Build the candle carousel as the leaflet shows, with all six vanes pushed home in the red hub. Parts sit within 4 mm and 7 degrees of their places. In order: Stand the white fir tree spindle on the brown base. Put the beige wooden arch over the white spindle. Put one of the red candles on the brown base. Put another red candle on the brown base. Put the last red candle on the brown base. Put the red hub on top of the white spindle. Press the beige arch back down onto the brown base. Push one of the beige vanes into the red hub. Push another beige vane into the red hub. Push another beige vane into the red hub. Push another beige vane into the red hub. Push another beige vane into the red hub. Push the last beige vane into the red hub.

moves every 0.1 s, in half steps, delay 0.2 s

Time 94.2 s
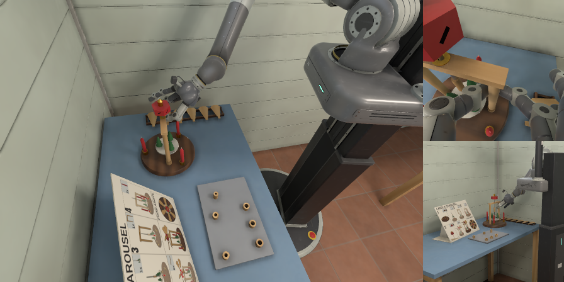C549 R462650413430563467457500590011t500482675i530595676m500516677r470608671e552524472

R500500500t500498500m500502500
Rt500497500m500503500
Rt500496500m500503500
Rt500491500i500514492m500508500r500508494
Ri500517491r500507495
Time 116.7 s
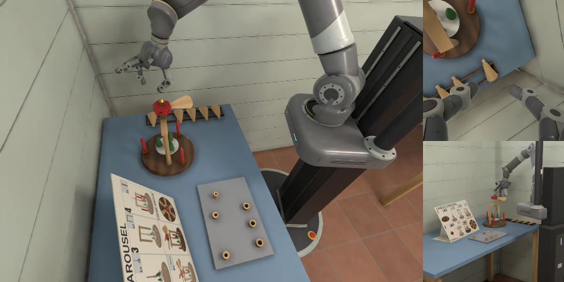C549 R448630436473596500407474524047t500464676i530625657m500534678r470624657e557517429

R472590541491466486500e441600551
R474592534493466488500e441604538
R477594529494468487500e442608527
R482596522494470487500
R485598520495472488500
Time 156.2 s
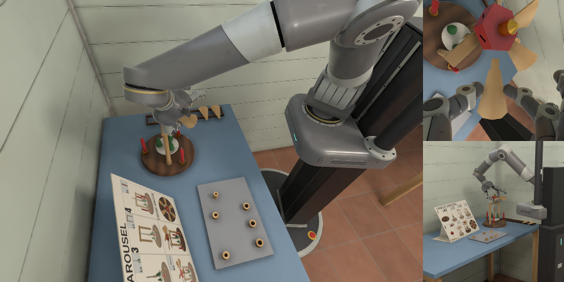C549 R483623383518582554541444572030t500472676i530601673m500526678r470600674e560523343

R491500508
R493500504
R494500502
R494500505
R494500505
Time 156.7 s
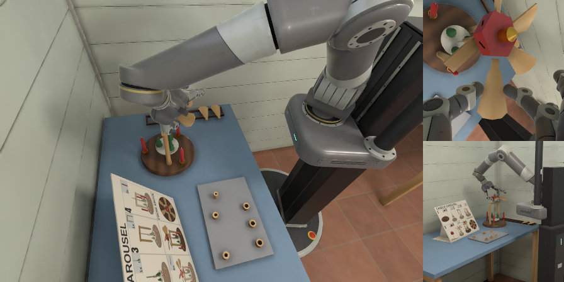C549 R481623384519582555541443571030t500472676i530601673m500526678r470600674e558524343

R495500504
R495500504
R495500504
hold
hold
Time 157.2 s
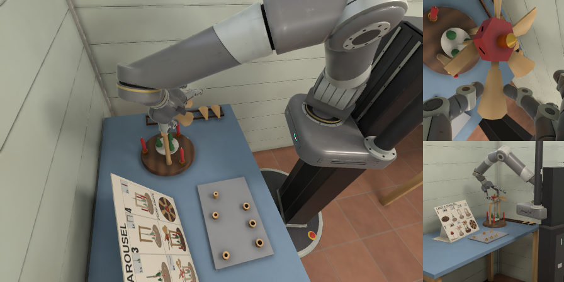C549 R480623385519582555541443571030t500472676i530601673m500526678r470600674e557525343

hold
R494500505
R489500509500498503500
R492502509498494504500
R498500507500490503500
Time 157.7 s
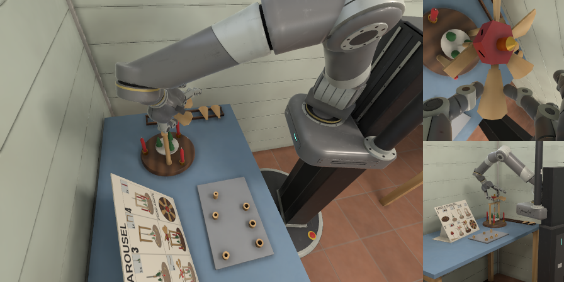C549 R479623386518582555541443571030t500472676i530601673m500526678r470600674e556525344

R502500509501484502500
R506500511501478502500
R510500515501472502500
R511498517501466502500
R510500518501464502500
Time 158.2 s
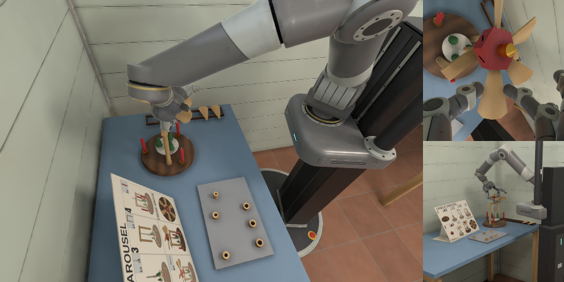C549 R479623389508582557531444577030t500472676i530601673m500526678r470600674e560522345

R507502518501466502500
R507500521504466502500
R507500521504464502500
R505500519501464502500
R504500520501466502500
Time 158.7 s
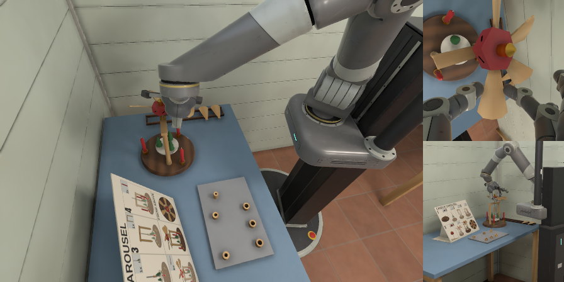C549 R480624394488581558505442581030t500472676i530601673m500526678r470600674e570514350

R501500520501466502500
R501500520503464503500
R498500520503464503500
R498500520501468502500
R497500515503474500500
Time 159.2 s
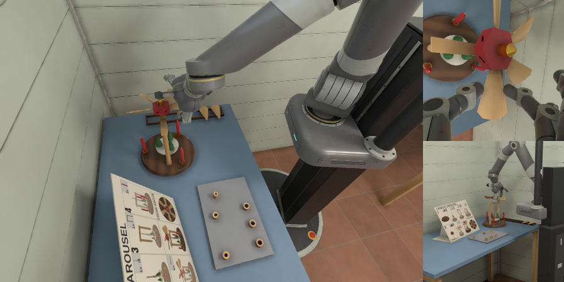C549 R480624399468579551478441577030t500472676i530601673m500526678r470600674e578507358

R499500511501478502500
R499500506500486500500
R498500504500494500500
R497500503
hold
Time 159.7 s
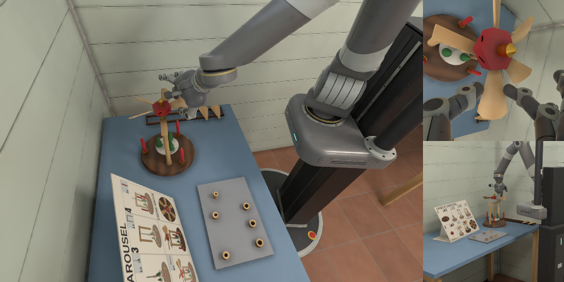C549 R480624402458579545463440571030t500473676i530601673m500526678r470600674e582503364

hold
hold
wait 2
Rt500503499m500496499
Rt500501500m500499500
Rt500499500m500501500
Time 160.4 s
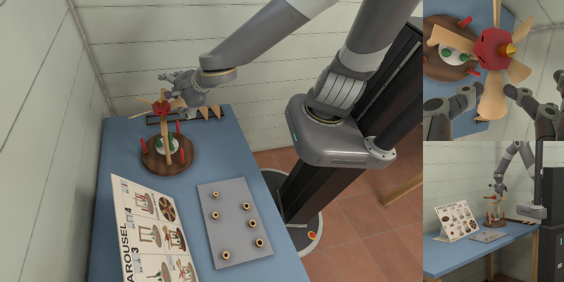C549 R479624403457579545463440571030t500472676i530601673m500526678r470600674e582503364

Rt500497500m500502500
Rt500496500m500503500
Rt500494500i500504498m500505500r500504498
Ri500514492m500504500r500514492
Rt500497500i500516490r500516490
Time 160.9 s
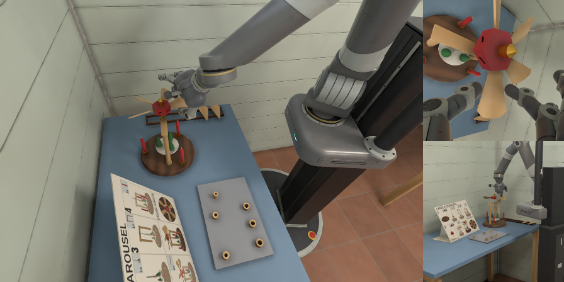C549 R479624403457579545463440571036t500469676i530601673m500529678r470601674e582503364

Ri500515489r500514490
Ri500511491r500510492
R505494496i500508493r500508493
R513478487
R519458482500498500500i500503498r500503497
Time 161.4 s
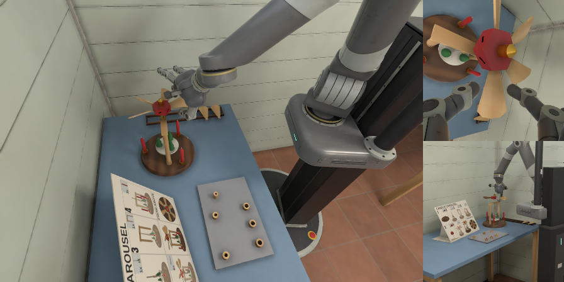C549 R479624402457579545463440571043t500466676i530621660m500532678r470620661e582503364

R518444485502496496500
R511438501502492490500r500501499
R498434525502486483500
R491440549501480476500
R491458567500478474500
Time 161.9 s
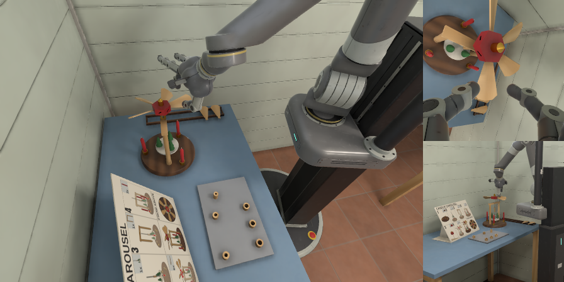C549 R483610400459580543456441568043t500466676i530625657m500532678r470624657e591498377

R494478575498476476500
R501500577497476477500
R510516578493474479500
R516534573493474482500
R521544566493474482500
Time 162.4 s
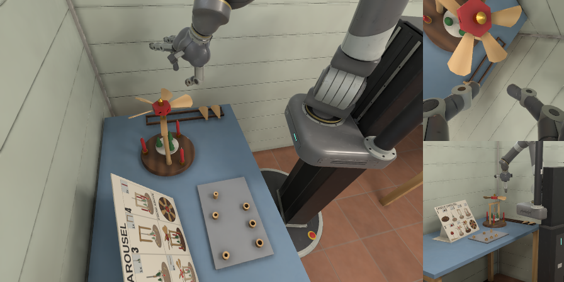C549 R483604419470589533430456556043t500466676i530625657m500532678r470624657e592497387

R526552559492474484500
R526556554490474485500
R526558551489474486500
R525562546490474488500
R526566544488472489500
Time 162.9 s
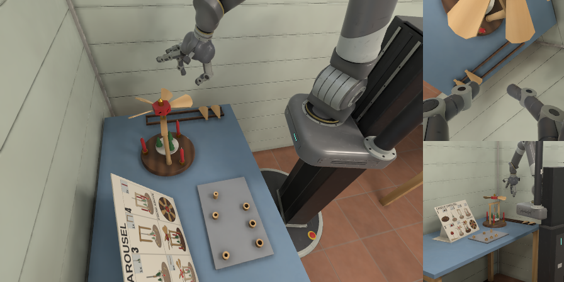C549 R489618435478596519413472540043t500466676i530625657m500532678r470624657e582499386

R527570542488472489500
R529576544485472489500
R527580542485470489500
R523584543485468491500
R523588543485466491500
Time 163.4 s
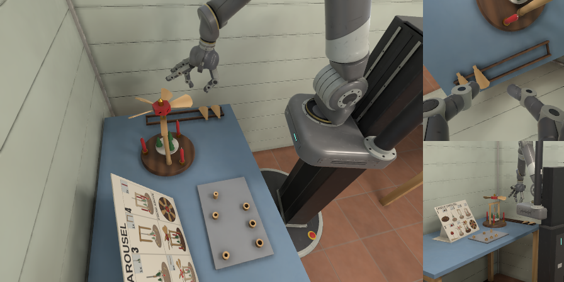C549 R497637447487599502402487518043t500466676i530625657m500532678r470624657e565505394

R522592542485466491500e430556569
R518594540486466493500
R513596538488468495500
R510592534491474495500
R505582525495484497500
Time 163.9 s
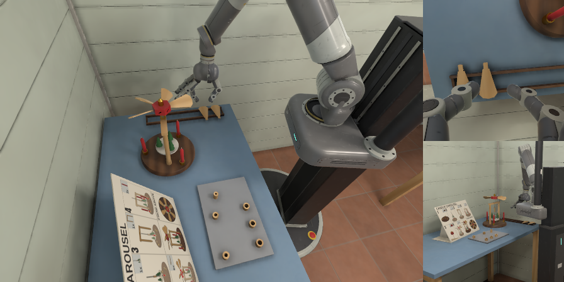C549 R502663458497599486401496487043t500466676i530625657m500532678r470624657e545519412

R501560514
R502534506
R503514500
hold
hold
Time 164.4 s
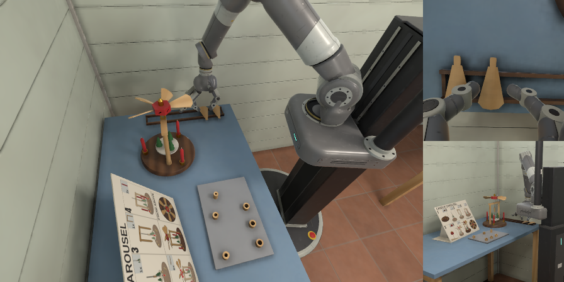C549 R503679462502598482403497477043t500466676i530625657m500532678r470624657e536533425

hold
R500508500
R500518500
R500524500
R500522500
R500520500
